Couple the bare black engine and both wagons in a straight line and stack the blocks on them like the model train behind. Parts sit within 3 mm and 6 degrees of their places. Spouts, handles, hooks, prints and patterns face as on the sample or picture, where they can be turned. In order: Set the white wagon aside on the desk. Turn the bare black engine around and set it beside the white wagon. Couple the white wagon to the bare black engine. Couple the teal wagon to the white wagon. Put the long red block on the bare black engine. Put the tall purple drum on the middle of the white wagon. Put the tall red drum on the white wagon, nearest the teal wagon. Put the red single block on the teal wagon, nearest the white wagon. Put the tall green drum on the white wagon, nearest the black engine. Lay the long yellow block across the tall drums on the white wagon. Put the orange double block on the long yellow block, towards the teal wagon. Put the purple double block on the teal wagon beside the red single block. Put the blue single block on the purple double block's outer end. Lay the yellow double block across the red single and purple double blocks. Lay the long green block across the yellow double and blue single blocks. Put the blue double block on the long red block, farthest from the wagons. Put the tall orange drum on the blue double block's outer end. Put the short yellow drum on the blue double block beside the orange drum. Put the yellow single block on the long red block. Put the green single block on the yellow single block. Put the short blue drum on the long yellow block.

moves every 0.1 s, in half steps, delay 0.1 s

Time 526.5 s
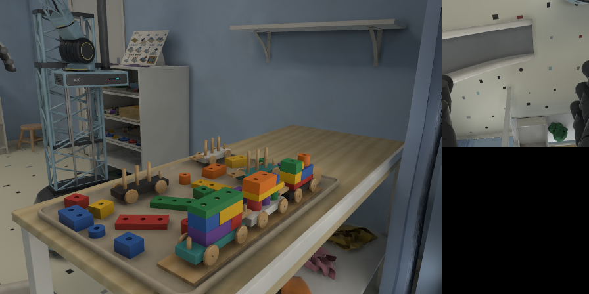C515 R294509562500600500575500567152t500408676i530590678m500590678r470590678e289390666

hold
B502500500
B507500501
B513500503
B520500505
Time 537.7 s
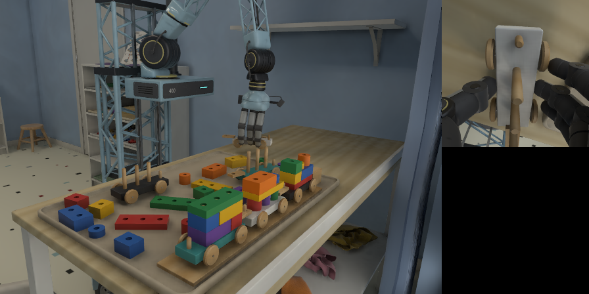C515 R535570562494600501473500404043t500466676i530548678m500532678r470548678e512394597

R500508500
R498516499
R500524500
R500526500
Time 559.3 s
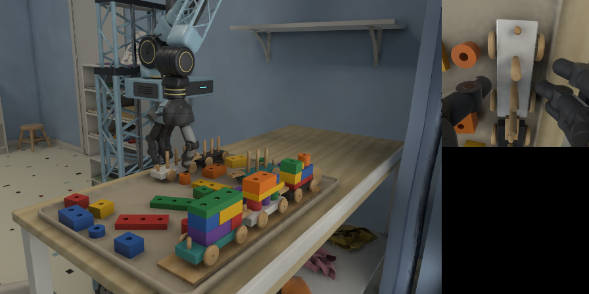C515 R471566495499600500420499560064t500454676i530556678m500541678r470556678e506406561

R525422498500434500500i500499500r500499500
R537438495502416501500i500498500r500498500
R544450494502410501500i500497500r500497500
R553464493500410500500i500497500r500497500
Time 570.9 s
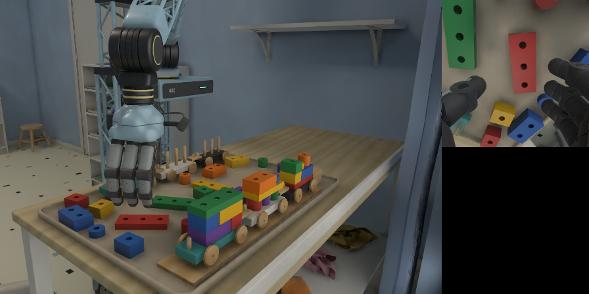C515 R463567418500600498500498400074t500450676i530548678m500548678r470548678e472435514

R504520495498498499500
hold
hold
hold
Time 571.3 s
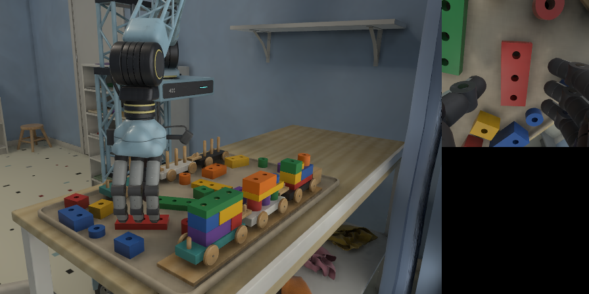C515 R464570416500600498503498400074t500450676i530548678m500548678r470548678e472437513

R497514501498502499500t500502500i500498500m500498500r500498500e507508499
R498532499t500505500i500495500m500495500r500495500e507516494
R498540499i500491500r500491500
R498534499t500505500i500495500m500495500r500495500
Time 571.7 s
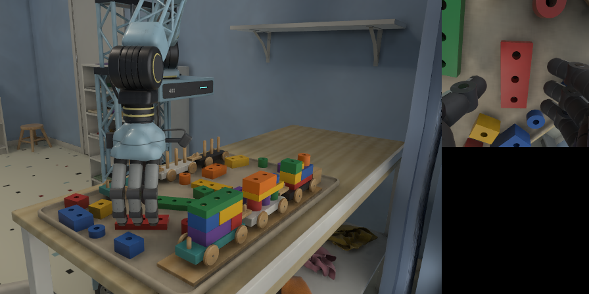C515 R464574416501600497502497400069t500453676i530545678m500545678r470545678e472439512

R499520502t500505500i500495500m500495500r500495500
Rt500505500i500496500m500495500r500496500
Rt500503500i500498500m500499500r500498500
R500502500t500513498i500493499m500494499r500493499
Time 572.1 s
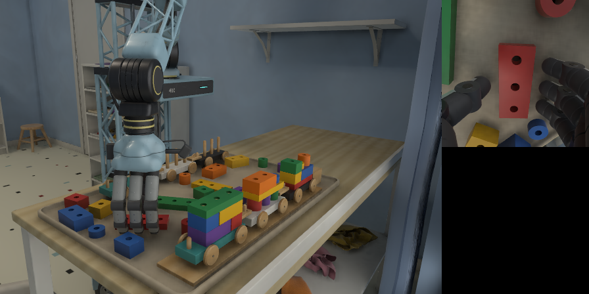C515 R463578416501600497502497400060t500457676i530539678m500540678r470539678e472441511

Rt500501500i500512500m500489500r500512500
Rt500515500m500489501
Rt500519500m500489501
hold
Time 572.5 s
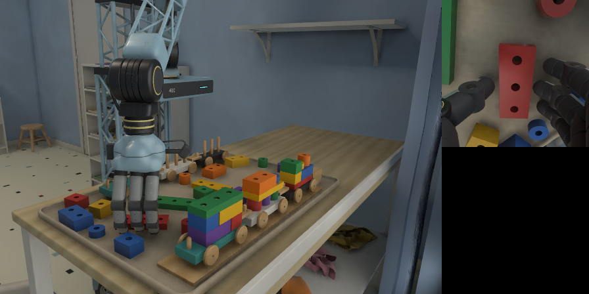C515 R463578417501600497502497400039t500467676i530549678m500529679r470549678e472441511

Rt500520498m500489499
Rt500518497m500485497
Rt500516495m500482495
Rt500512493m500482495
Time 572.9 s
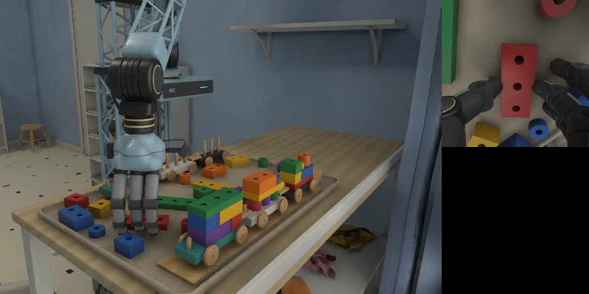C515 R463577417501600498502498400036t500472678i530550678m500532680r470550678e472441511

Rt500507493
Rt500503494
Rt500502494
hold
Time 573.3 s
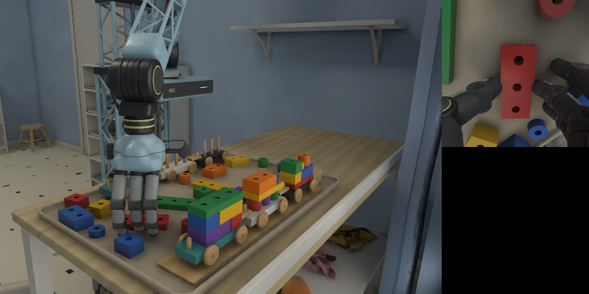C515 R463578416501600497502497400037t500470674i530550678m500530679r470550678e472441511

hold
R501488503
R503476508
R508466530500498500500
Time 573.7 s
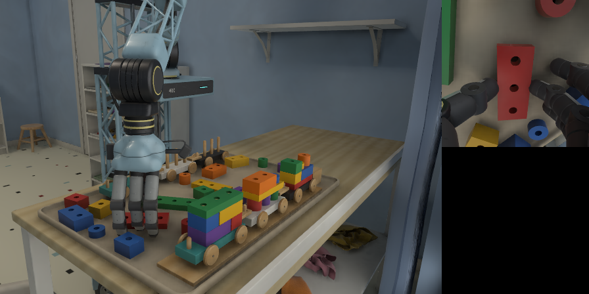C515 R463577417501600497502497400037t500467672i530550678m500527679r470550678e472439512

R518464558500494500500
R530464590499484502500
R535466612499476502500
R539472625502470501500
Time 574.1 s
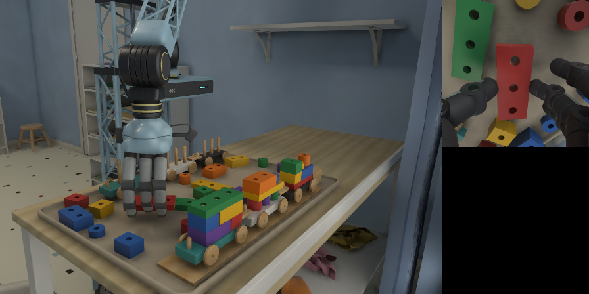C515 R468570430500600496510496401037t500467672i530550678m500527679r470550678e475423523

R537474624502468501500
R539476625504468502500
R539476625504468502500
R540476625504468500500
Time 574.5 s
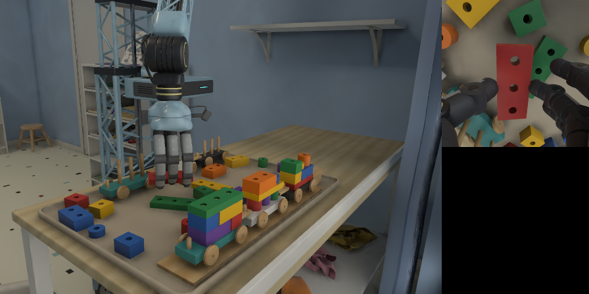C515 R475564456501600496532496405037t500467672i530550678m500527679r470550678e476407537

R539476625503468499500
R539476625502468501500
R539476625502468501500
R539476623504468502500
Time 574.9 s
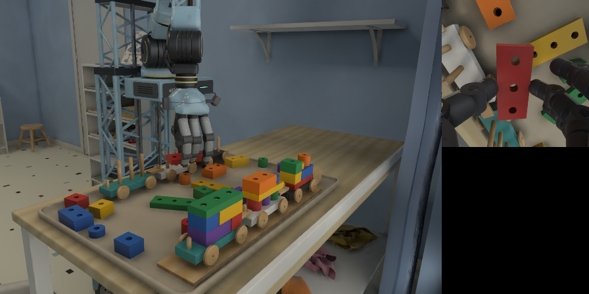C515 R483560482501600497553496415037t500467672i530550678m500527679r470550678e474395553

R539476625504468500500e501454577
R539476625503468499500e498458578
R539478623502468501500e494460576
R535484612502474501500e495468566
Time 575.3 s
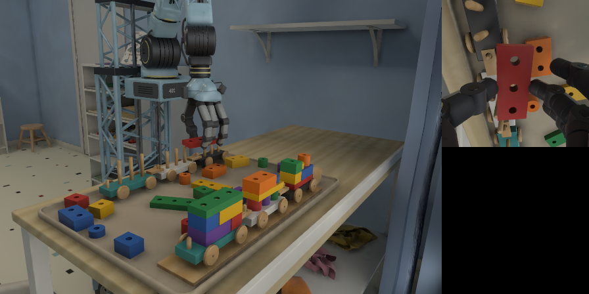C515 R492554512502600498573497432037t500467672i530550678m500527679r470550678e474385569

R533492598502482501500
R522504569
R513510541
R504510515503500499500
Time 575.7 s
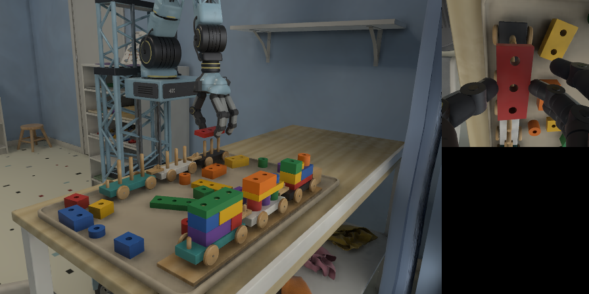C515 R497554527502600498579497438037t500467672i530550678m500527679r470550678e475382577

R502504505
R500500500
hold
hold
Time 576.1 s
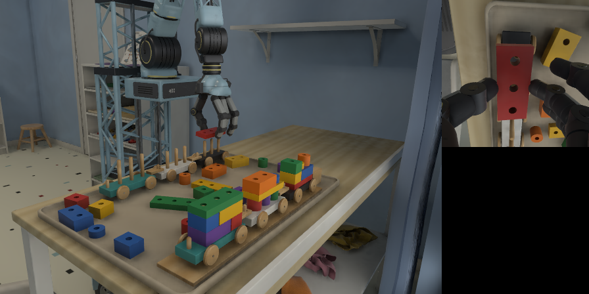C515 R497555528502600499579498438037t500467672i530550678m500527679r470550678e474382576

hold
R500502500499500497500
R501506498496500494500
R501508498495500491500
R500506500495500491500
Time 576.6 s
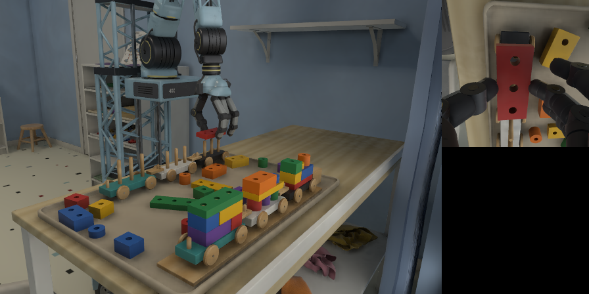C515 R497556527505600497579494438037t500467672i530550678m500527679r470550678e472382575

hold
R500502500
R503508499
R500516500
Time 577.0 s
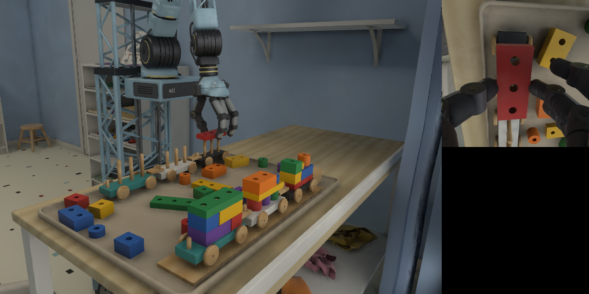C515 R498557527508600495578491438037t500467672i530550678m500527679r470550678e471383573

R500526500
R500536500
R500544500
R500546500
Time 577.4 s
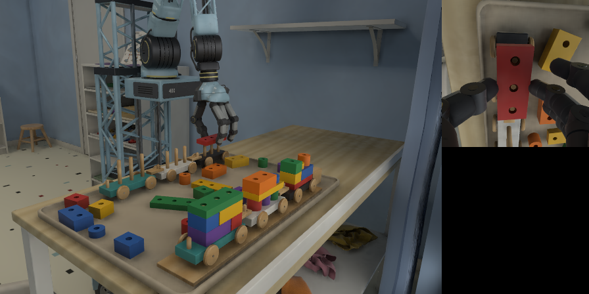C515 R498563527508600495578491438037t500467672i530550678m500527679r470550678e473387566

R500540500
R500532500
R499516502
hold
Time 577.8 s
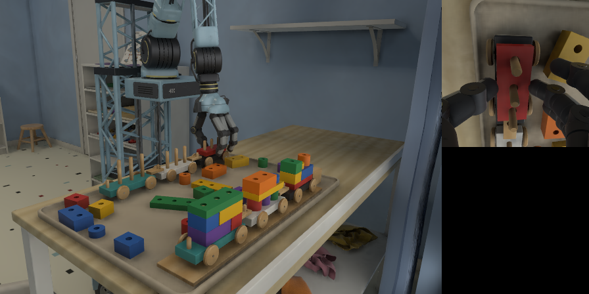C515 R498571527508600496578491438037t500467672i530550678m500527679r470550678e475391559

R500500500
hold
R500500500t500505499m500490498
R500498500t500502499m500497499
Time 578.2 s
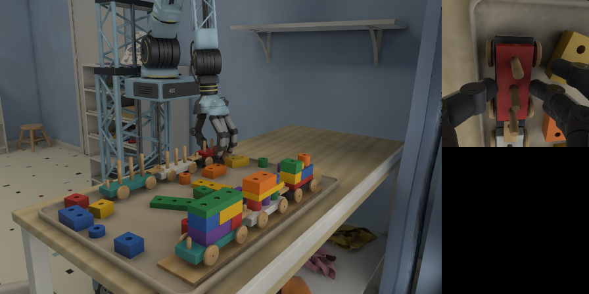C515 R498571527508600495578491438037t500467672i530550678m500527679r470550678e475391559

R500496500t500499500m500501500
Ri500501500r500501500
Rt500499500i500502500m500501500r500502500
Rt500499500
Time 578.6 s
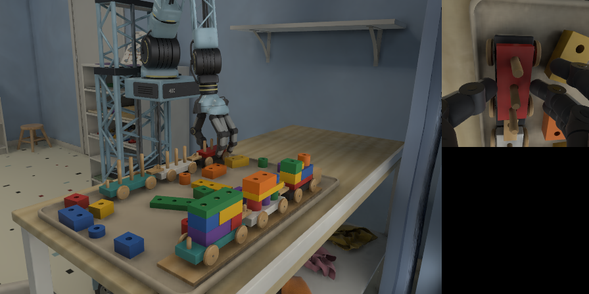C515 R498570527508600495578491438040t500465672i530551678m500529679r470551678e475391559

R500498500t500497500i500504500m500503499r500504500
R500488500t500489502i500507500m500507499r500507500
R502474501t500487503i500507500m500511499r500507500
R508446497500502500500t500488503i500504500m500513500r500504500
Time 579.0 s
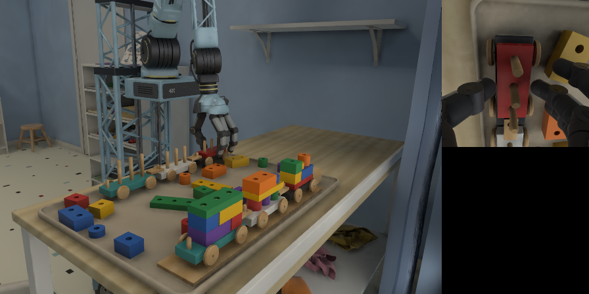C515 R498569527508600495578491438050t500460673i530556678m500533678r470556678e474389562

R516424494500504500500t500492502i500501500m500512500r500501500
R540422485501510503500i500499500m500510500r500499500e502466575
R563442478503516503500t500497501i500498500r500498500
R588480465503522503500i500497500m500504500r500497500
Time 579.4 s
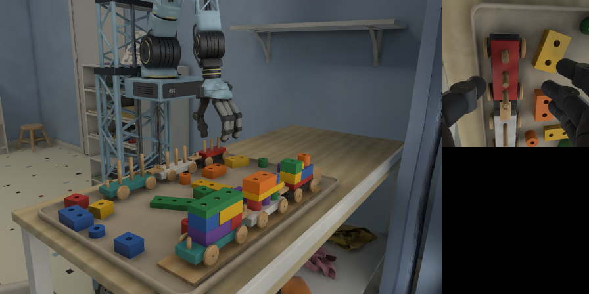C515 R503554526507600495575492435073t500450675i530558678m500546678r470558678e474383576

R604512459503524503500i500496500r500496500
R611536457503526503500
R613546458503526503500i500497500r500497500
R611548457503526503500i500497500r500497500
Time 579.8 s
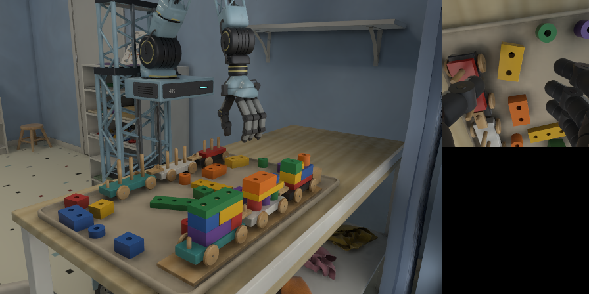C515 R524557517503600497562496422077t500449676i530554678m500549678r470554678e493392572

R609548457501526503500i500497500r500497500
R600546462502522501500i500496500r500496500
R586538468502518501500
R561526477500512500500
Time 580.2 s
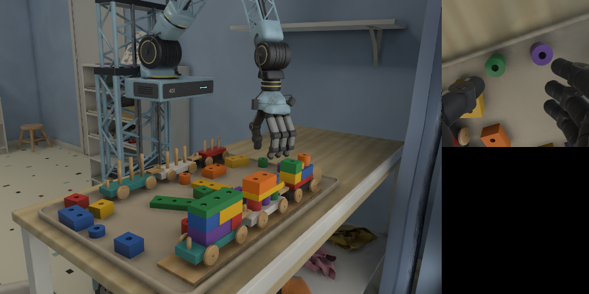C515 R546567509500600499548499412077t500449676i530551678m500549678r470551678e511406567

R540516485
R517508492
R503502497499500497500
hold
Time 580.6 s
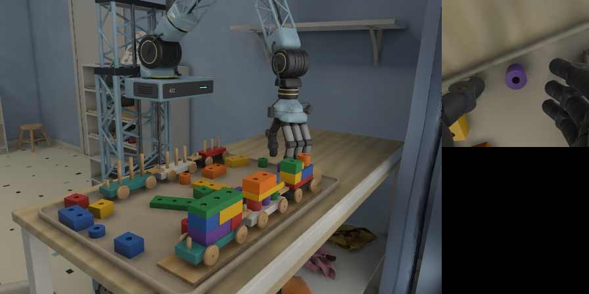C515 R554570507500600499545499411077t500449676i530550678m500549678r470550678e515409566

hold
hold
Rt500502500i500498500m500498500r500498500
R500500500t500505500i500495500m500495500r500495500
R500502500t500508500i500492500m500491500r500492500
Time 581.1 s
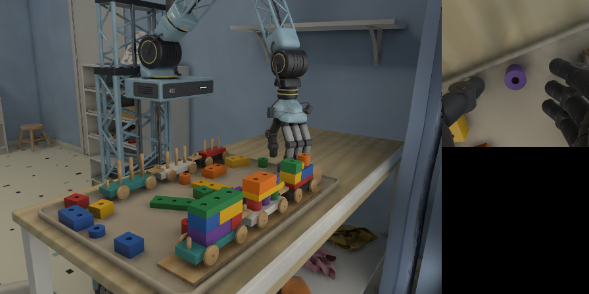C515 R553570507501600499545499411076t500449676i530549678m500548678r470549678e514409566

Rt500511500i500489500m500489500r500489500
Rt500512500i500488500m500489500r500488500
Rt500503500i500498500m500498500r500498500
Rt500513497i500493498m500493498r500493498
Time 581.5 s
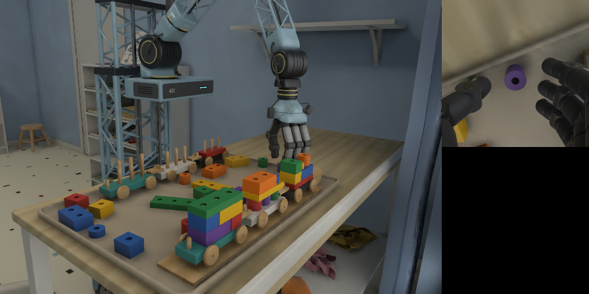C515 R553570507501600499545499411053t500460676i530537678m500537678r470537678e514409566

Rt500502500i500497500m500497500r500497500
Rt500502500i500499500m500499500r500499500
Rt500511498i500493499m500494499r500493499
Rt500500501i500499500m500499500r500499500
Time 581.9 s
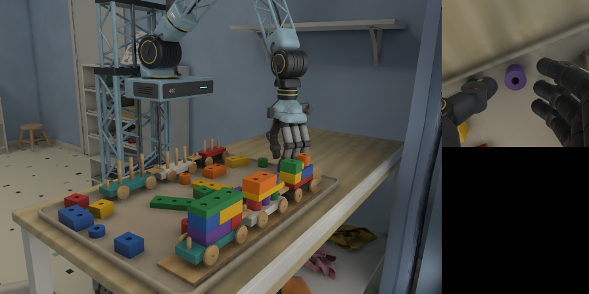C515 R553570507501600499545499411046t500464675i530534678m500534678r470534678e514409566

Rt500505500i500497500m500497500r500497500
Rt500496501i500501501m500502501r500501501
hold
Ri500501500m500501500r500501500
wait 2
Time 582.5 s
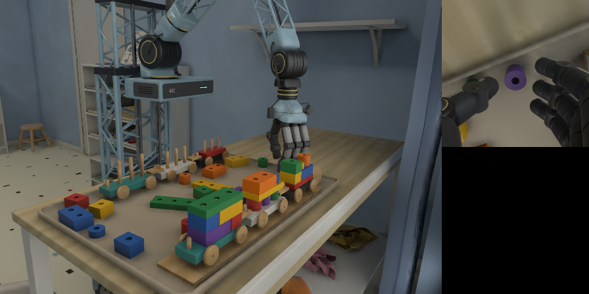C515 R553570507501600499545499411043t500466676i530532678m500532678r470532678e514409566

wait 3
R500502500
R500512500
R500522500
R501528498
R501526498
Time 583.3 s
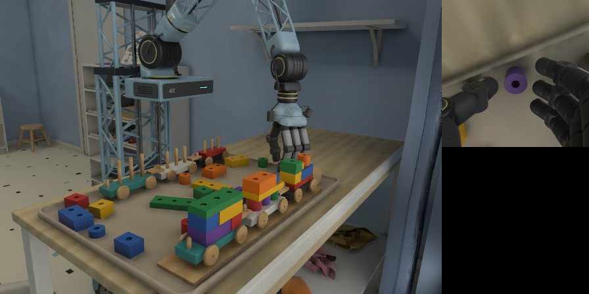C515 R554574507501600499545499411043t500466676i530532678m500532678r470532678e516412564

R500516500
hold
hold
R498500499
hold
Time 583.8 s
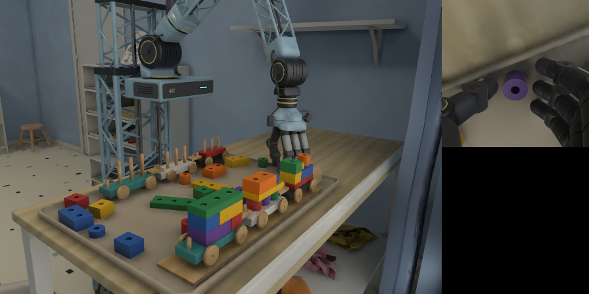C515 R553576507501600499545499411043t500466676i530532678m500532678r470532678e516413563

R500500500
Rt500507500i500510500m500490500r500510500
hold
Rm500490500
